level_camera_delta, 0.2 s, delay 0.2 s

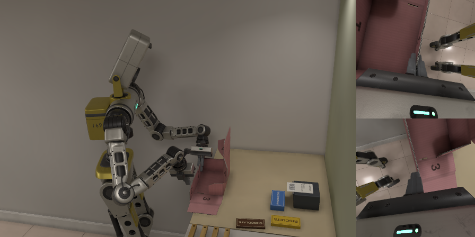R -16 1003 1568, 23 92 33, 94 -13 -31, 0. L 51 1056 1768, -15 84 -52, -96 -1 26, 2. Base. Camera 1897, -2 39 92, 100 6 0

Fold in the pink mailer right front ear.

R514547497497497508500 L500500500500500500498 B500500500
